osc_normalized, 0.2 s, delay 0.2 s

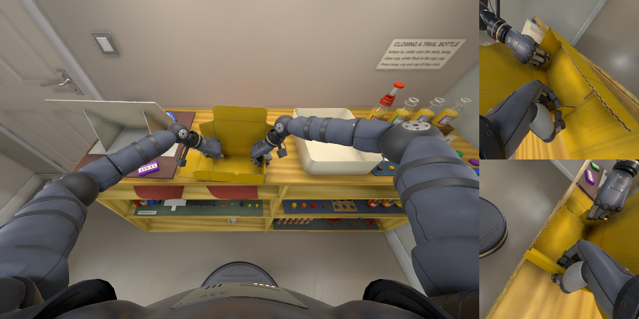R 556 -101 874, -1 -24 -97, 8 97 -24, 4, tips 15 32 123, 19 51 123, 3 52 123, -12 53 120, -27 52 109. L 597 114 875, 31 2 -95, 2 100 2, 0, tips 16 -36 104, 20 -52 106, 7 -45 63, -10 -43 56, -22 -42 51. Base. Head 0 52. Camera 119 0 1460, 62 0 -78, 0 -100 0

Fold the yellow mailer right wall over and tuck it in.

[0.001, -0.001, 0.004, 0.009, -0.004, 0.000, 1.00, 0.000, 0.000, 0.000, 0.000, 0.000, 0.000, 0.000, 0.000, 0.000, 0.000, 0.000, 0.000, 0.000, 0.000, 0.000, -0.020, 0.003, 0.123, 0.000, 0.000, 0.000, 0.57, -0.004, 0.085, 0.014, -0.015, -0.108, 0.009, 0.000, 0.006, 0.034, 0.001, 0.011, 0.023, -0.001, 0.004, 0.015, 0.000, 0.000, 0.000, 0.000, 0.000]
